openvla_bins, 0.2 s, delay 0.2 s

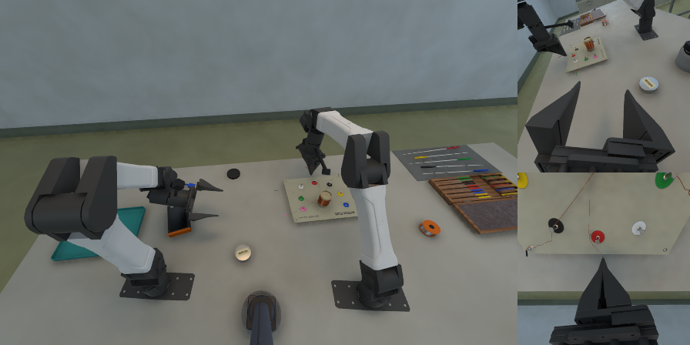R 216 1 825, -2 62 78, -94 24 -22, 0. L -128 93 617, 94 21 26, -12 95 -30, 75. Camera 645, 0 -68 -73

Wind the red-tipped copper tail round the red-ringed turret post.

128 129 132 130 128 128 0 128 128 128 128 128 128 255
